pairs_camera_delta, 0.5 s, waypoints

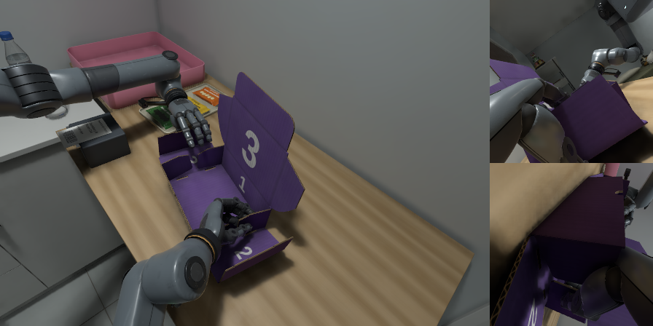R -2 133 591, 76 14 64, -41 -66 63, 0, tips 17 39 124, 24 53 124, 6 53 124, -13 53 121. L -147 -51 735, 29 95 10, -42 3 91, 96, tips 17 13 122, 29 -106 124, 6 -107 125, -18 -107 121. Base. Camera 551, 8 -71 -70

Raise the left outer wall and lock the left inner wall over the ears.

R: position x=+1 y=+2 z=+2 rotation rx=+0.1 ry=-0.4 rz=-0.7 thumb thumb_x=+3 thumb_y=+17 thumb_z=-6 index index_x=+0 index_y=-6 index_z=-2 middle middle_x=+0 middle_y=-9 middle_z=-5 ring ring_x=+0 ring_y=-2 ring_z=-1 | L: position x=+28 y=+1 z=-52 rotation rx=-6.1 ry=+2.3 rz=-2.8 grip=-1 thumb thumb_x=+0 thumb_y=+0 thumb_z=+0 index index_x=+0 index_y=+0 index_z=+0 middle middle_x=+0 middle_y=+0 middle_z=+0 ring ring_x=+0 ring_y=+0 ring_z=+0 | base forward=+0 left=+0 turn_left=+0.1
